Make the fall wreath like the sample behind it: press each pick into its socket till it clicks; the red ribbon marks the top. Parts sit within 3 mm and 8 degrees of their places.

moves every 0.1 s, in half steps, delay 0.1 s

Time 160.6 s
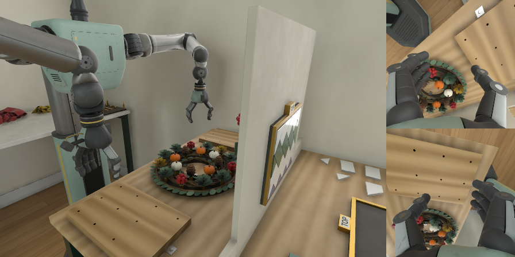C520 R432584389500600500406500535085t500448645i523550646m500551646r477550646e376480353 L509584521500600500597500525085t500552645i523450647m500449647r477450647e492487587

hold
hold
hold
hold
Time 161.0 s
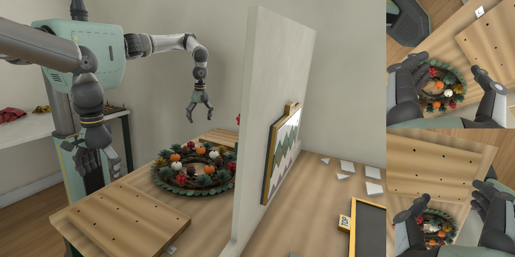C520 R432584389500600500406500535085t500448645i523550646m500551646r477550646e376480353 L509584521500600500597500525085t500552645i523450647m500449647r477450647e492487587

done
